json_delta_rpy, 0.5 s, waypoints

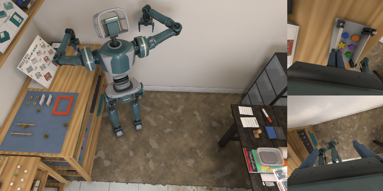R 331 -357 287, 1 1 -100, -39 -92 -1, 110. L 513 308 103, 0 -1 -100, -17 -98 1, 3. Base. Camera -1120 189 1402, 55 -20 -81, -34 -94 0

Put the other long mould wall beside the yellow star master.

{"right": {"position": {"x": 0.0, "y": 0.0, "z": 0.1}}, "left": {"position": {"x": -0.8, "y": 0.3, "z": -8.6}, "rotation": {"roll": -0.1, "pitch": 0.0, "yaw": 0.0}, "grip": 0.00}, "base": {"forward": -0.1, "left": 0.1, "turn_left": 0.0}}
